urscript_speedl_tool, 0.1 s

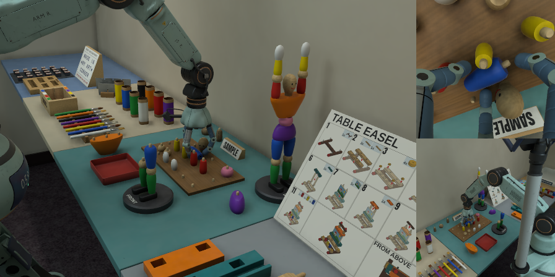R -28 560 1194, -1 100 -1, 48 1 88, 55, tips 0 -29 147, 42 24 147, -25 15 147. Base. Camera 593, 1 40 92, 100 -2 0

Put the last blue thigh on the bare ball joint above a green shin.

speedl(in_tool([0.004, -0.004, 0.001, 0.00, 0.00, -0.17]), a=5)
rq_move(156)
set_thumb([0.000, 0.000, 0.000])
set_index([0.000, 0.000, 0.000])
set_middle([0.000, 0.000, 0.000])
set_base([0.000, 0.000, 0.00])
